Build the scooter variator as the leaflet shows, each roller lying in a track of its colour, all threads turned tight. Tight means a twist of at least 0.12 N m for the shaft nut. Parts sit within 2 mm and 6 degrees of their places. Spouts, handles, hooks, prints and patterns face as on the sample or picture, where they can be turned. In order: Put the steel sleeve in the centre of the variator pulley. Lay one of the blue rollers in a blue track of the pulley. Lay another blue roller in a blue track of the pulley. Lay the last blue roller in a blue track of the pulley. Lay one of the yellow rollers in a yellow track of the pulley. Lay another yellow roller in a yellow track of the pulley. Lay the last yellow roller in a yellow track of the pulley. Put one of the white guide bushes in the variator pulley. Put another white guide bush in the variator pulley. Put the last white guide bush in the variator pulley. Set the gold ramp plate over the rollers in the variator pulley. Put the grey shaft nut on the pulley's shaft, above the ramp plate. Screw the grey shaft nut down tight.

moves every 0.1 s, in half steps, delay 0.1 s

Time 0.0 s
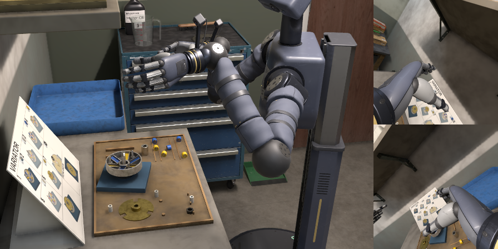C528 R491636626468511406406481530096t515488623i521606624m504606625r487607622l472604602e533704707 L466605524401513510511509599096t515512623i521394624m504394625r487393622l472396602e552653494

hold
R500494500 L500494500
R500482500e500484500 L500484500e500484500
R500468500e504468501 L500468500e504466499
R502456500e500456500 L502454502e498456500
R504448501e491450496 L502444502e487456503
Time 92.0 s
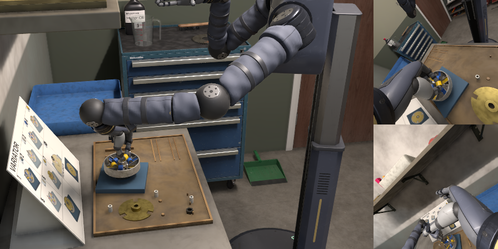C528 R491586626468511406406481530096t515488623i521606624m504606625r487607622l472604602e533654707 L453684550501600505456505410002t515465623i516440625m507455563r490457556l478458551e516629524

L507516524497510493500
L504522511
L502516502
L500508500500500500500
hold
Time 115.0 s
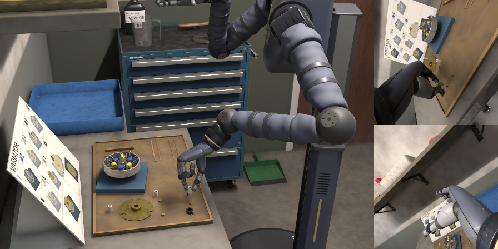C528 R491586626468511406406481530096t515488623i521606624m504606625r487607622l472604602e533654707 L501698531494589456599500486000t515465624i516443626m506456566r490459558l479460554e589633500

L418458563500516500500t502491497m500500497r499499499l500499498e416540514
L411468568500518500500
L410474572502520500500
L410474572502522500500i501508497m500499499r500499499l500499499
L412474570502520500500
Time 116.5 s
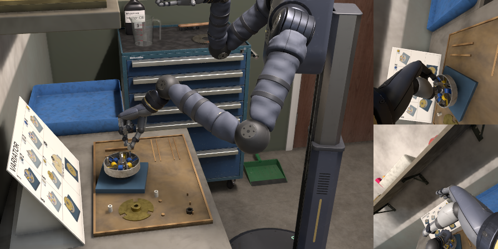C528 R491586626468511406406481530096t515488623i521606624m504606625r487607622l472604602e533654707 L454685568481590460589499455001t515465624i516443625m506455562r490458556l478458551e543654523

hold
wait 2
L500502498
L502506498
L502510500502500502500
L502510500
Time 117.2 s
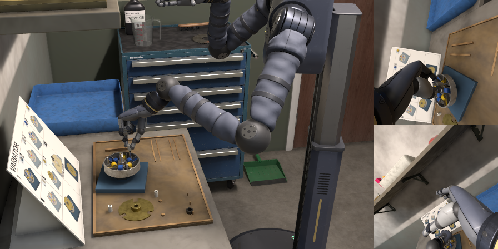C528 R491586626468511406406481530096t515488623i521606624m504606625r487607622l472604602e533654707 L454686568480590460589500455001t515465624i516443625m506455562r490458556l478458551e544654523

L500510500500500502500
L500512500500500502500
L500512500502500502500
L500510500501500504500
L502510500
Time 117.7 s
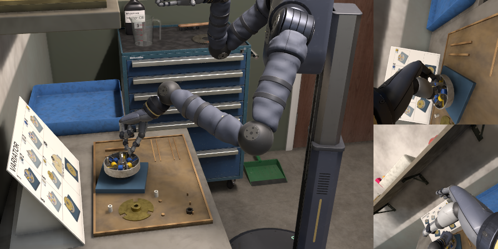C528 R491586626468511406406481530096t515488623i521606624m504606625r487607622l472604602e533654707 L454689568478590461589502455001t515465624i516443625m506455562r490458556l478458551e546655523

L502512500
L500512500
L500510500
L500508500
hold
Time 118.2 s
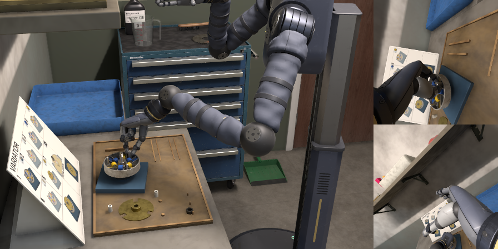C528 R491586626468511406406481530096t515488623i521606624m504606625r487607622l472604602e533654707 L455692568478589461589503455001t515465624i516443625m506455562r490458556l478458551e547656523

hold
hold
Lt501495499i501505499
Lt500499500i500501500
Lt500501500i500499500
Lt500503500i500498500
